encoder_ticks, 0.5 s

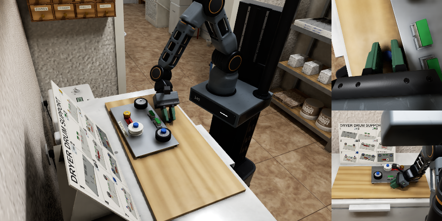R joints 12 25 125 73 48 41, 470 50 34, 29 66 -69, 92 -40 0, 19. Torso joints 458. Camera 1056 629 657, -57 -58 -58, -74 67 6
2183,2336,3473,2880,2590,2512,19,458

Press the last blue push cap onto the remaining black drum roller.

2198,2202,3516,2907,2534,2603,10,458
